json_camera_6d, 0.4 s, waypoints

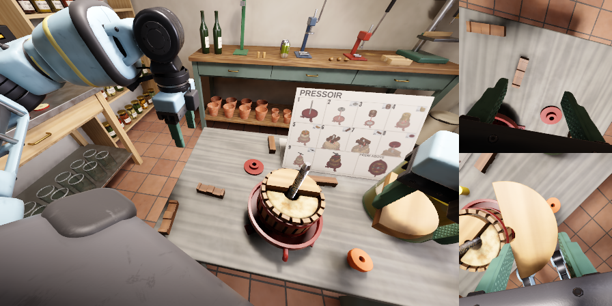R 257 89 216, 12 61 78, 72 49 -49, 59. L -116 -54 408, 0 70 71, 17 -70 69, 71. Base. Head 30 45. Camera 483, 0 -71 -71
{"right": {"position": [0.257, 0.089, 0.216], "rotation": [0.685, -0.625, 0.375, 0.718, 0.491, -0.494], "gripper": 0.059}, "left": {"position": [-0.116, -0.054, 0.408], "rotation": [-0.985, -0.124, 0.117, 0.170, -0.701, 0.692], "gripper": 0.071}, "base": [0.000, 0.000, 0.000], "head": [0.525, 0.786]}

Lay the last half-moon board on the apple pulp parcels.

{"right": {"position": [0.155, 0.075, 0.239], "rotation": [0.969, -0.247, 0.005, 0.180, 0.695, -0.696], "gripper": 0.049}, "left": {"position": [-0.116, -0.054, 0.408], "rotation": [-0.985, -0.124, 0.117, 0.171, -0.701, 0.692], "gripper": 0.071}, "base": [0.000, 0.000, 0.000], "head": [0.526, 0.785]}
